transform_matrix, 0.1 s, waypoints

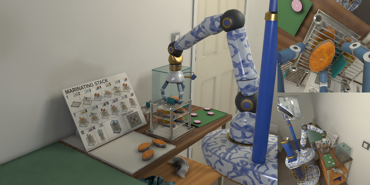R 440 -6 170, -1 0 -100, -1 100 0, 81, tips 0 -49 146, 42 24 146, -42 24 146. Base. Camera -463 1278 704, 63 -71 -30, -75 -66 -1
matrix: -1.000 -0.007 -0.013 0.440 -0.007 1.000 -0.003 -0.006 0.013 -0.003 -1.000 0.170; gripper: 0.081; thumb: 0.000 -0.049 0.146; index: 0.042 0.024 0.146; middle: -0.042 0.024 0.146
base: 0.000 0.000 0.000

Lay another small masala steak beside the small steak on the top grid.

matrix: -1.000 -0.016 -0.012 0.440 -0.015 1.000 -0.003 -0.006 0.013 -0.003 -1.000 0.185; gripper: 0.082; thumb: 0.000 -0.050 0.146; index: 0.043 0.024 0.146
